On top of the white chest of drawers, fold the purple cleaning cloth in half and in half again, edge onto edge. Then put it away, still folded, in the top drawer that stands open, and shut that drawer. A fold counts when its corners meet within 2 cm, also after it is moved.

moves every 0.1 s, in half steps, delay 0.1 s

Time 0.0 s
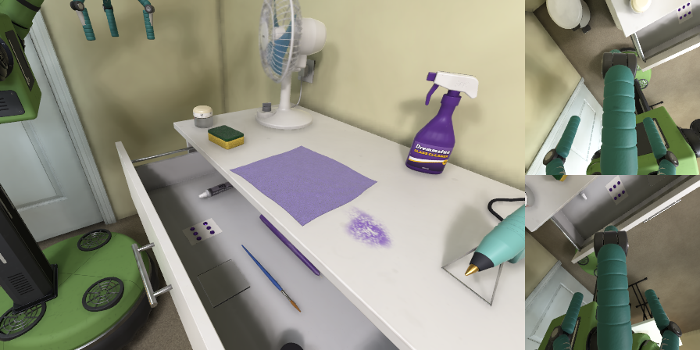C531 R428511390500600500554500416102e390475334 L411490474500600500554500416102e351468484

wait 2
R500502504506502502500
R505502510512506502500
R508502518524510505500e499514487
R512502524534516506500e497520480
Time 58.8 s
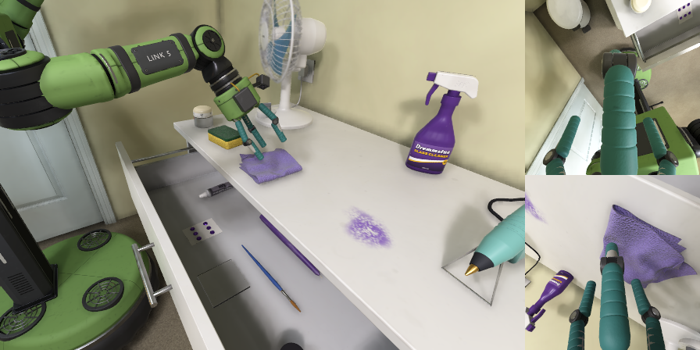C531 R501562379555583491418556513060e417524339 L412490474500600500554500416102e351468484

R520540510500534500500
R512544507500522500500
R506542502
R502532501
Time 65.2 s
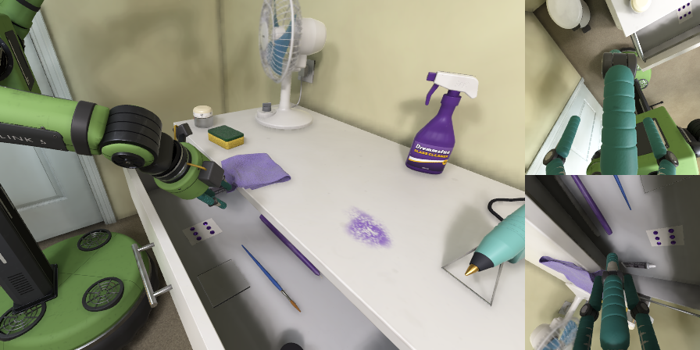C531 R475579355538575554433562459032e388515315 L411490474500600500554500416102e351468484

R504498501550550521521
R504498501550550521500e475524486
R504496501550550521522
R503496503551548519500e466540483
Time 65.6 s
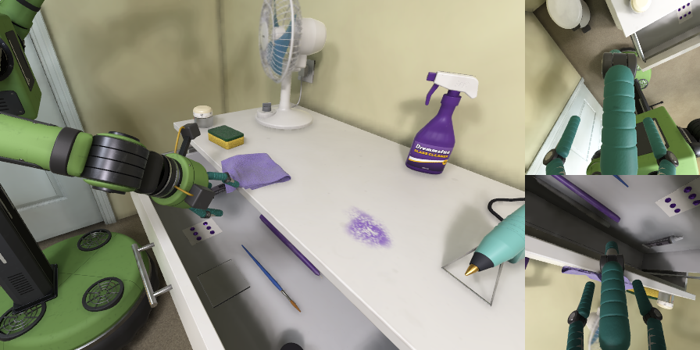C531 R476578355545565562420560495064e385516314 L411490474500600500554500416102e352468484

R504498501547546517500e466540487 Le500502500
R504500501534532513500
hold
hold
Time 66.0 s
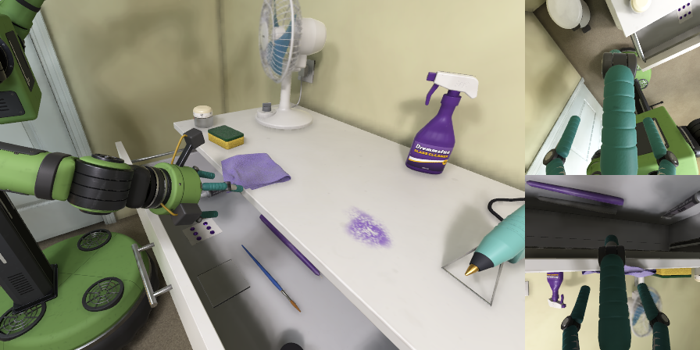C531 R476578356558551564419545538080e379523312 L411490474500600500554500416102e351468484

hold
hold
R515500523500500500510e515508506
R531500543500500500514e532514512
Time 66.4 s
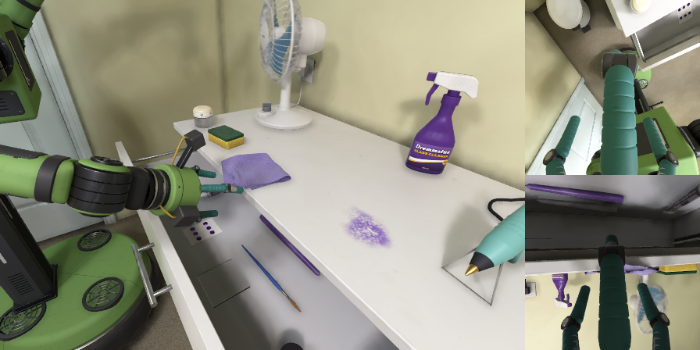C531 R477578356558550564419543540080e379523312 L411490474500600500554500416102e351468484

R542498558e543516516
R544498553e542514518 Le499498502
R539498544
R532496535500500500481
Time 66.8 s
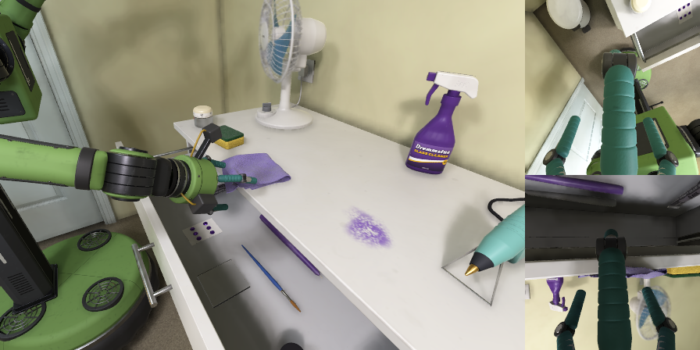C531 R483578365558550564419543540094e385526314 L412490474500600500554500416102e352468483

R515496516
R500494500498500499465
R490490488
R487488484500500500474
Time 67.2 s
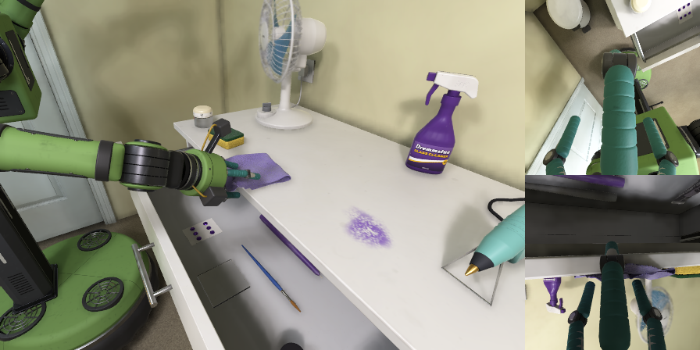C531 R486577367558551564419543539056e389526316 L412490474500600500554500416102e351468484

R489484485
R490478488
R492472488
hold
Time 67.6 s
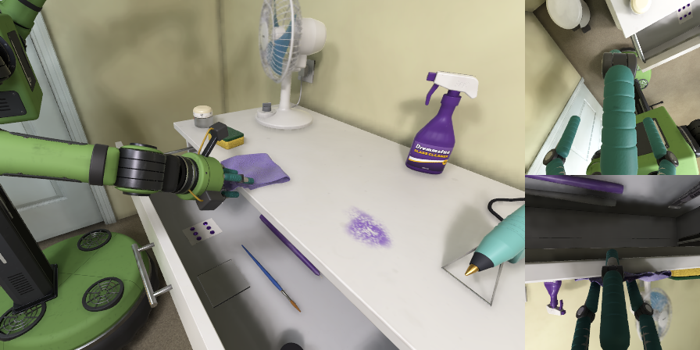C531 R484578366557551564418543539042e386526315 L413491474500600500554500416102e351468484

hold
hold
hold
hold
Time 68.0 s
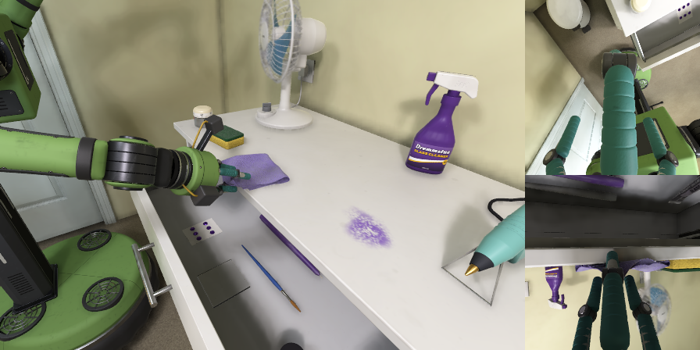C531 R484575365558550564419543540038e385525314 L411490474500600500554500416102e351468484

hold
R496498500
R497498501
hold
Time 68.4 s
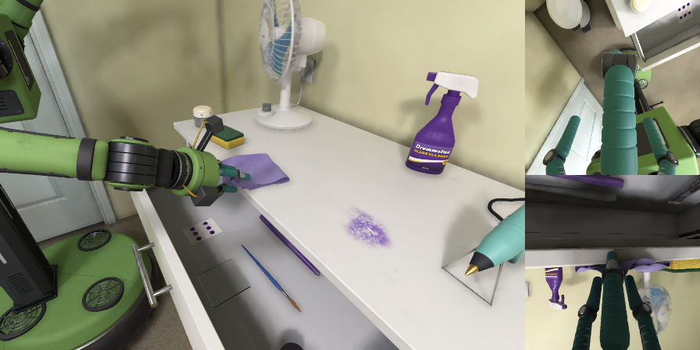C531 R483575365558550564419543540038e385525314 L411490474500600500554500416102e351468484

hold
hold
hold
hold
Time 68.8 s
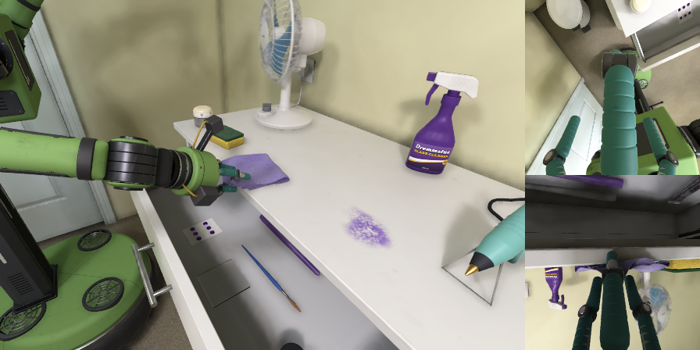C531 R483575365558550564419543540038e385525314 L411490474500600500554500416102e351468484

hold
R501508503500510500512
R502512505500520500516
R501512509500528500500
R498506510500528500484
R495498507
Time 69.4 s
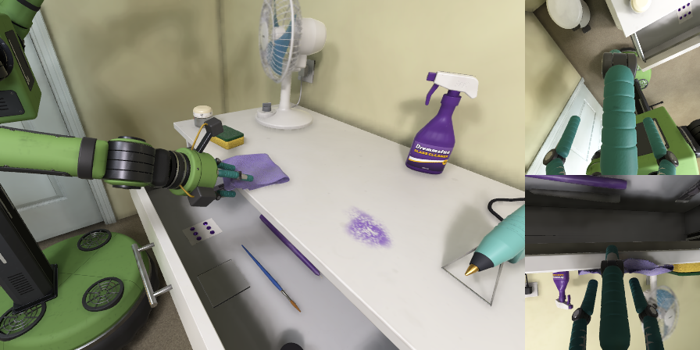C531 R484576365564550559423543547054e384524314 L411490474500600500554500416102e351468484

R493492502500510500468
R493490495
R494488493501500498490
R494496493500500500490
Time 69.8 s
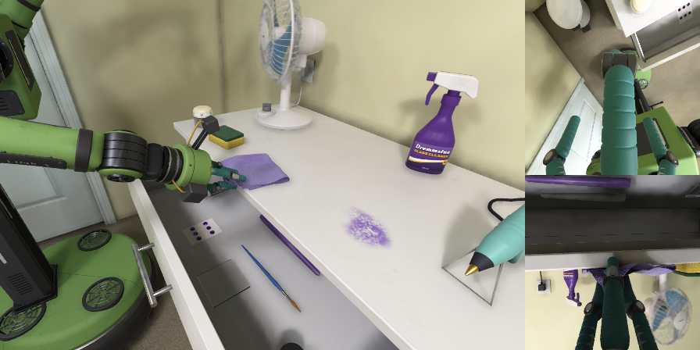C531 R483575366569550553427543554022e383520313 L411490474500600500554500416102e351468484

R498498495500500500494
R499502497500500500494
R501504498
hold
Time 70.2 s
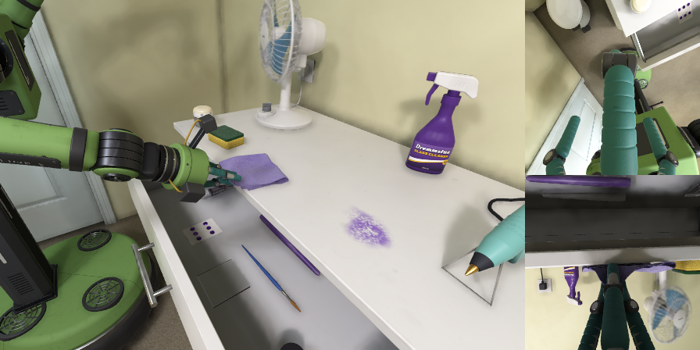C531 R482575365569550553427543554005e382520313 L411490474500600500554500416102e351468484

R500500500
R499498502500500500490
hold
hold
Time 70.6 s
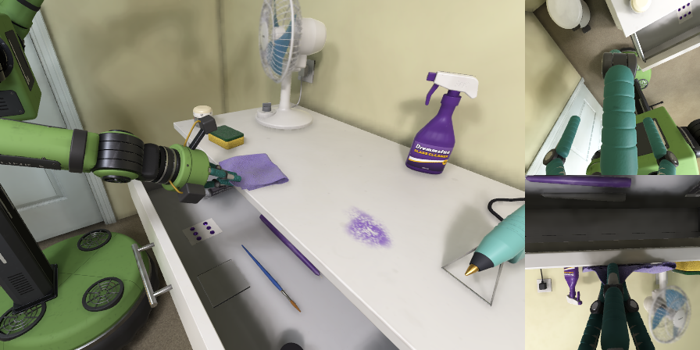C531 R482575365569550553427543553005e382521313 L411490474500600500554500416102e351468484

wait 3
R501502498
R503502499
hold
hold
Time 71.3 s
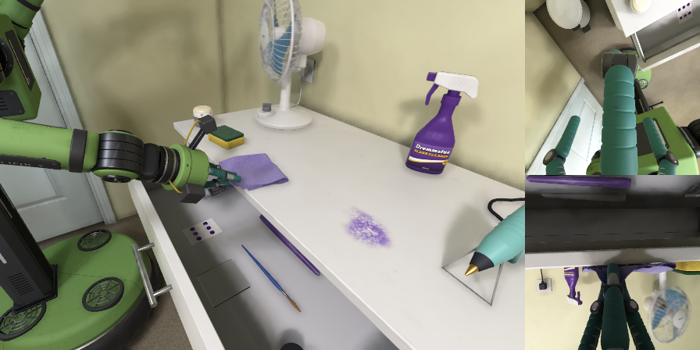C531 R482575365569550553427543554005e382521313 L411490474500600500554500416102e351468484

hold
R506488500497498503500
R514474503495496507500
R528462506492492510500
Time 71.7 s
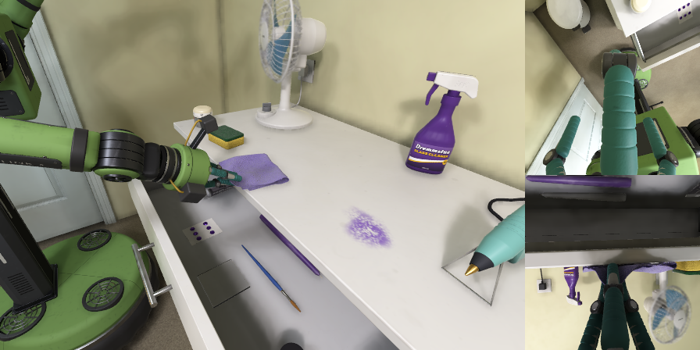C531 R483574365568551553427543553005e382520313 L411490474500600500554500416102e351468484

R536458507489490513500
R546456509486488514500
R550458510486488514500
R555462512486486514500
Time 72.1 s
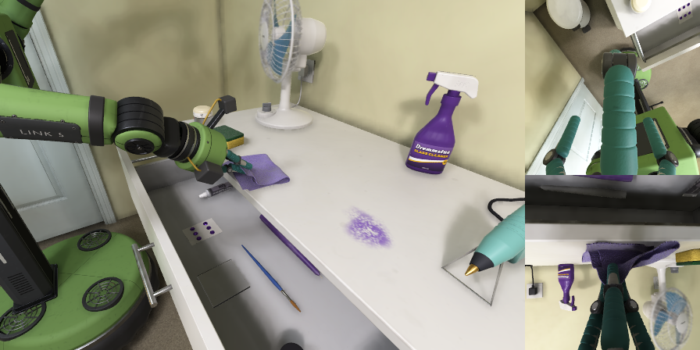C531 R488568366562558553422541546005e388517315 L411490474500600500554500416102e351468484

R561468514487486512500
R565472516487488512500
R562478517487488512500
R543484512
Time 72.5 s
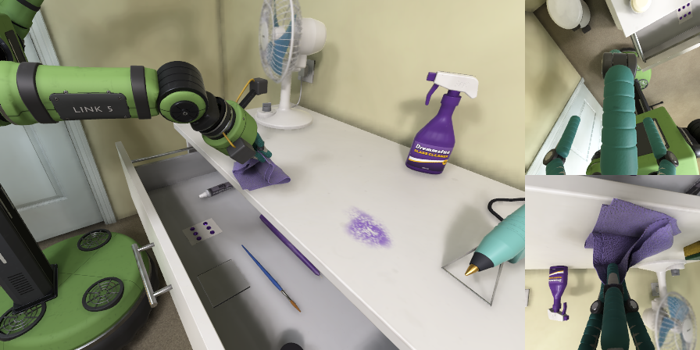C531 R499561369551568553414537535005e400520322 L411490474500600500554500416102e351468484

hold
hold
hold
hold
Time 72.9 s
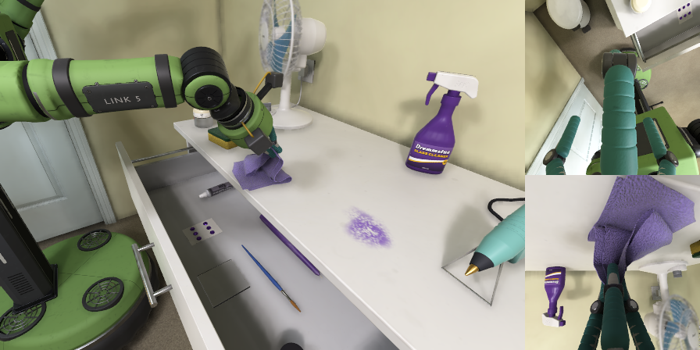C531 R503560370548571552412536532005e407522328 L412490474500600500554500416102e351468484

hold
R478516501506504496500
R458532499513508488500
R441546493519508484500
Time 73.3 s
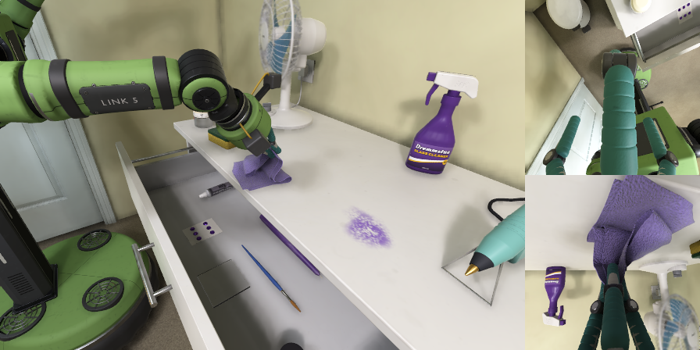C531 R502561370549569553413536534005e406522327 L412490474500600500554500416102e351468484

R441546487522506481500
R450546479522502481500
R460546476520502480500e453508472
R477532481514502486500 Le500500500
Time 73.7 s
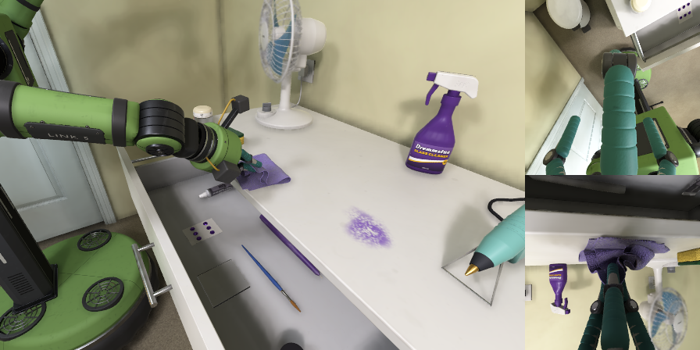C531 R492569368559556559419542541005e394519319 L411490474500600500554500416102e351468484

R488516491
hold
hold
hold
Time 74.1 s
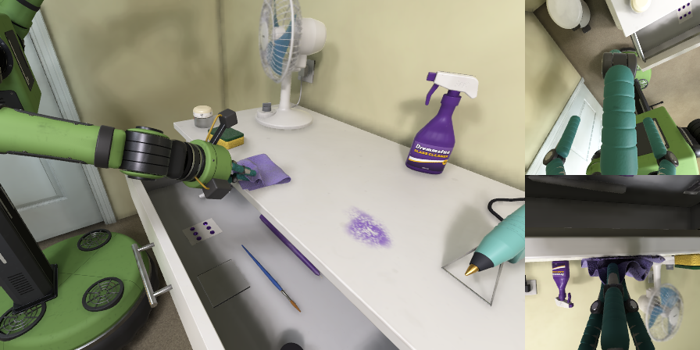C531 R490572366562550561422543544005e391520316 L411490474500600500554500416102e351468484

hold
hold
R511502489
R518504479500500500515
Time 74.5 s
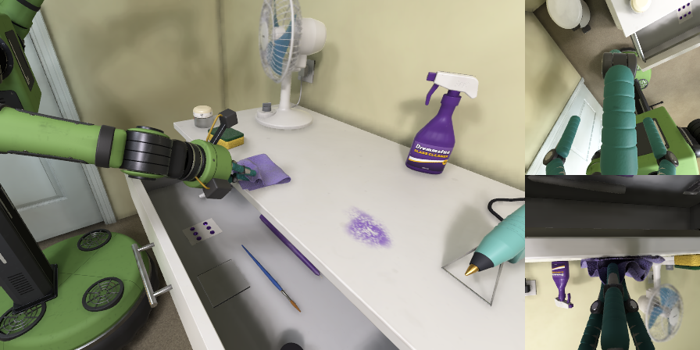C531 R490572366562550561421543544005e391520317 L411490474500600500554500416102e351468484

R520498480
R514488490500500500539
R510478502500500500500
R510480508
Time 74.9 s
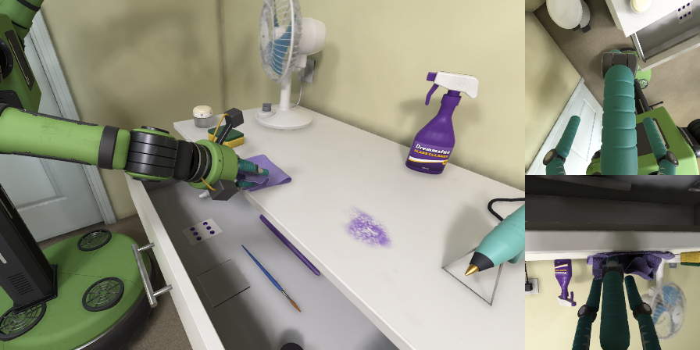C531 R493571363562550561421543544044e392520317 L411490474500600500554500416102e351468484

R510482508
hold
hold
hold
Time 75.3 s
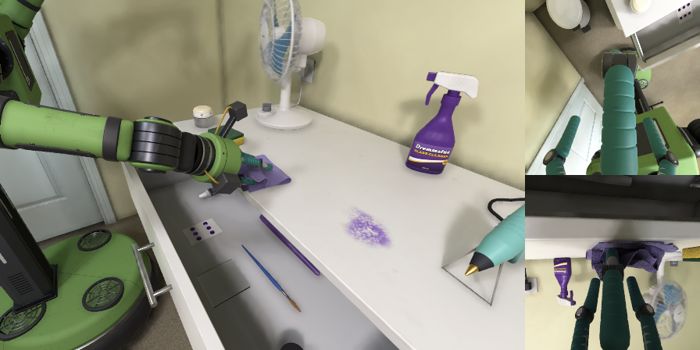C531 R494568364561550561421543544045e393520318 L411490474500600500554500416102e351468484

hold
R493496519500500500510
R485492535500500500515
R475490550
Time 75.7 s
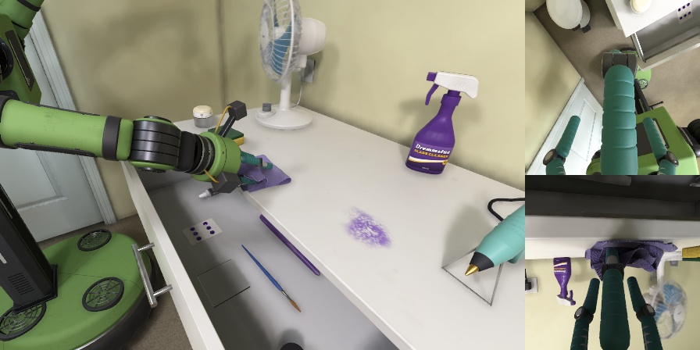C531 R494568366562550561421543544054e393520318 L412490474500600500554500416102e351468484

R474494548e488498491
R481496534
hold
hold
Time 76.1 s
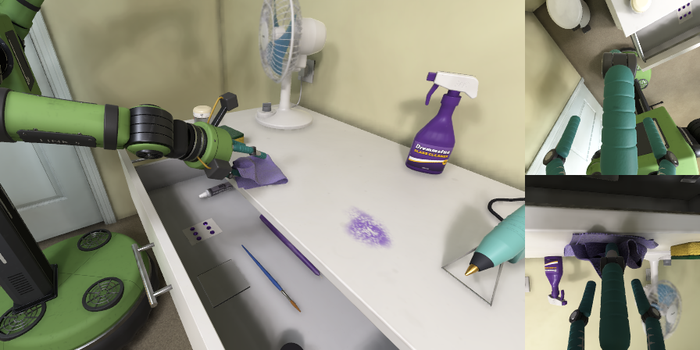C531 R490567373562550561421543544060e391519317 L411490474500600500554500416102e351468484

hold
hold
R509500486
R519500473
R525500460
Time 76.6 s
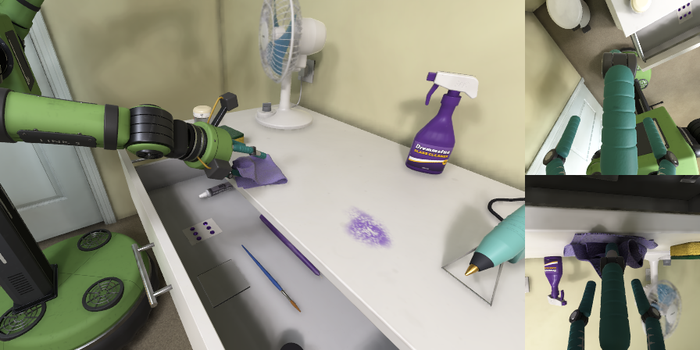C531 R490567372562550561421543544060e391519317 L411490474500600500554500416102e351468484

R520500458
R504500455
R487500455
R468504454
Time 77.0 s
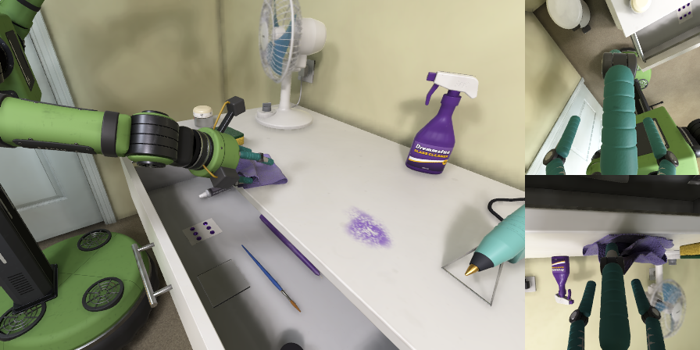C531 R493567366561550561421543544060e392520317 L412490474500600500554500416102e351468484

R456506458500500500505
R441510474e444504473
R433510492500500500509e438508472
R431506513
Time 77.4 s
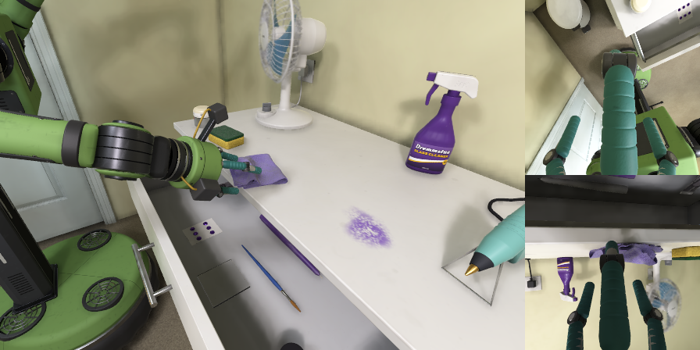C531 R485568358562550561421543544068e385519314 L411490474500600500554500416102e351468484

R439500526
R459498523
hold
hold
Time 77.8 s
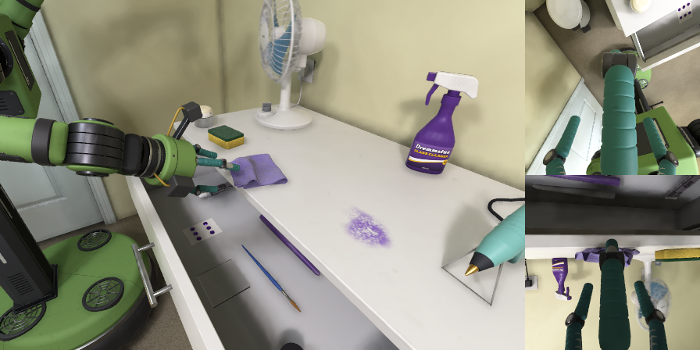C531 R475568362562550560422543544070e376519311 L411490474500600500554500416102e352468484

hold
hold
hold
R505488504493508514492e515472506
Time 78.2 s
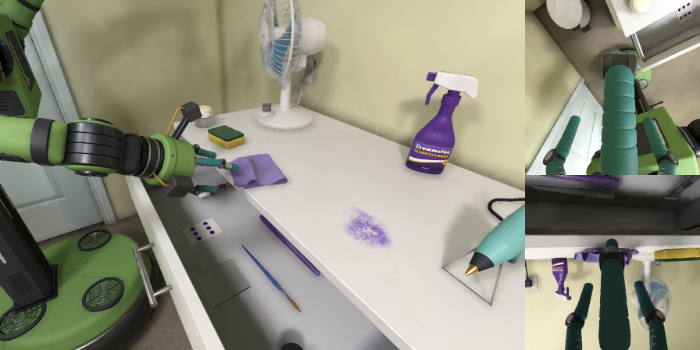C531 R475568362562550561421543544070e375519311 L411490474500600500554500416102e352468484

R511478506484516530500e529444513
R517470513477524545490e549430523
R523472517472528552500e569448532
R531478520468532556496e590486540
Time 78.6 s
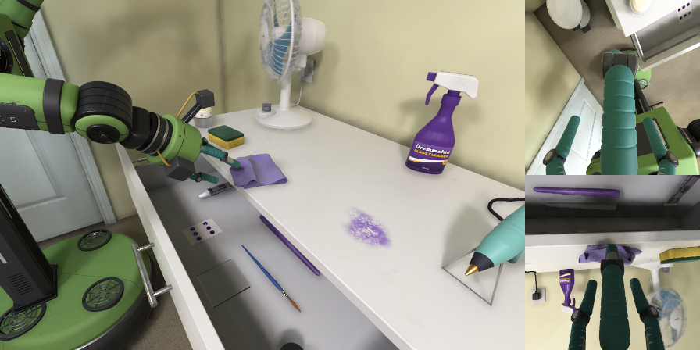C531 R477565363556566550419533547056e379512312 L411490474500600500554500416102e351468484

R541486522466536558500e612538550
R547494524466538556500
R550502525469538555497
R548508526470536553494
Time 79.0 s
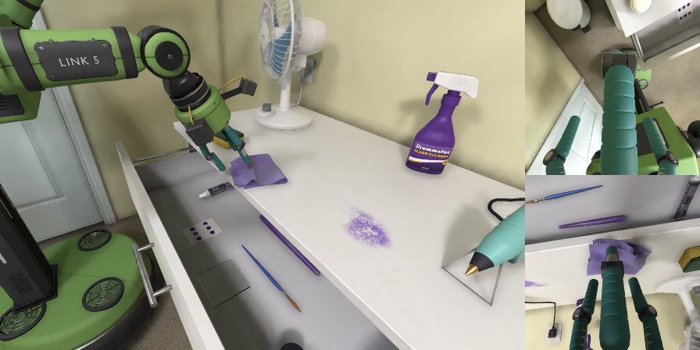C531 R484563367537590525421516559049e397515320 L411490474500600500554500416102e351468484

R544512531472532552500e633570654
R541508534471528549500e615520667
R528500528479520535500
hold
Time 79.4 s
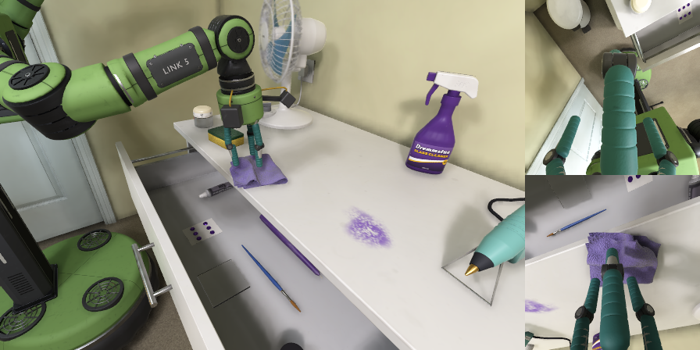C531 R491565372509599505431503572046e420529345 L412490474500600500554500416102e351468484

hold
R501498498
hold
hold
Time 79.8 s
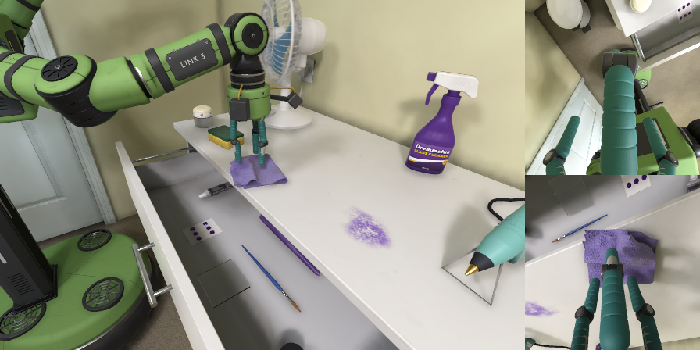C531 R492565373505600501433503574046e425528354 L411490474500600500554500416102e351468484

R501500503
R500508500
R500532500
R500550500
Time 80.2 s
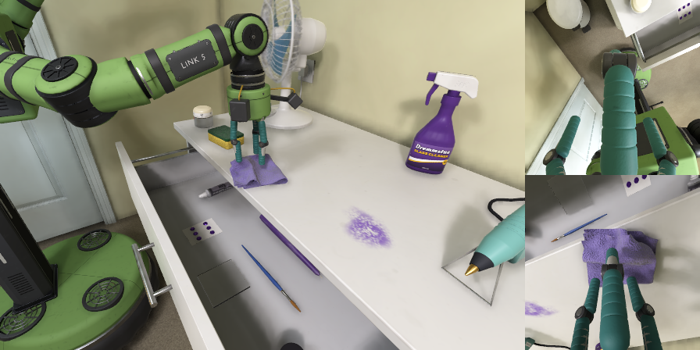C531 R492565373506600501432503574046e425528353 L411490474500600500554500416102e351468484

R500552500
R500538500
hold
hold
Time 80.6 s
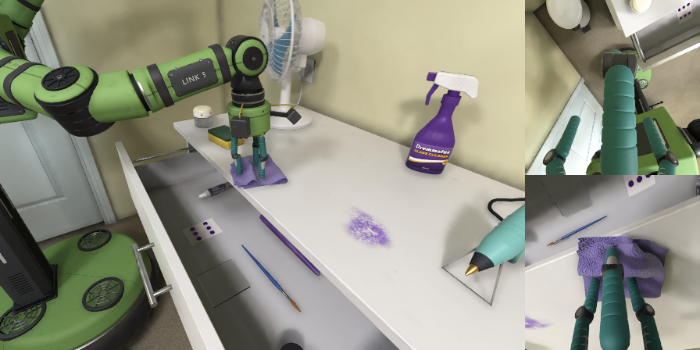C531 R492573373506600501433503574046e424531352 L412490474500600500554500416102e351468484

R500500500
R500500500499500502488
hold
hold
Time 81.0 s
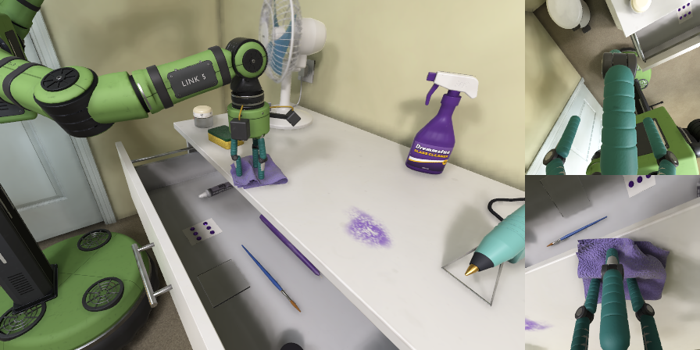C531 R492574373505600501433503574045e424532352 L411490474500600500554500416102e351468484

hold
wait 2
R502500501
hold
hold
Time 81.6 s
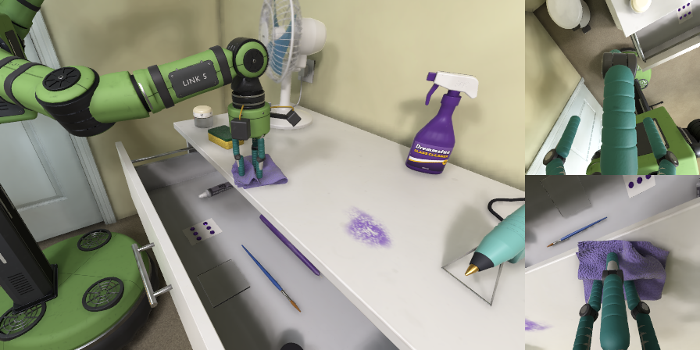C531 R492574373505600501432503574034e424532353 L411490474500600500554500416102e351468484

hold
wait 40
R500500500500500500490
R500500500500500500490
hold
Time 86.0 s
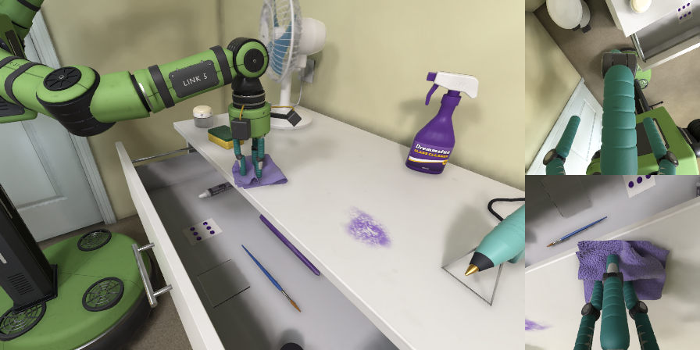C531 R492574373505600501432503574023e424532353 L411490474500600500554500416102e351468484

R500500500500500500497
hold
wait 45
R500500500500500500490
hold
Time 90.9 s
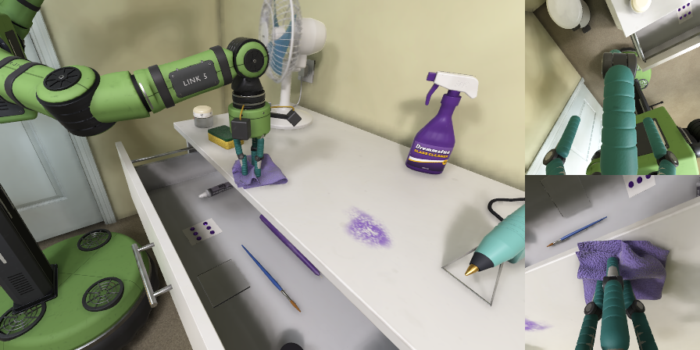C531 R492574373505600501432503574021e424532353 L411490474500600500554500416102e351468484

hold
hold
hold
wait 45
R500502500500500500495
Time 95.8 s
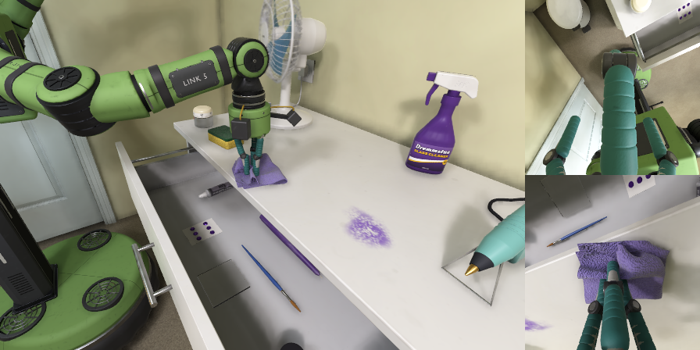C531 R492574373505600501432503574011e424532353 L411490474500600500554500416102e351468484

R500502500500500500495
hold
hold
R500494500
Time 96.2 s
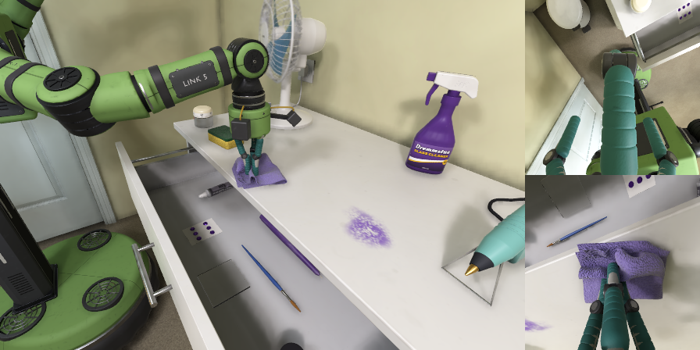C531 R492574373505600501432503574006e424532353 L411490474500600500554500416102e351468484

R502482501501500498500
R505466504502498494500
R511454506504494489500
R515448510504492482500
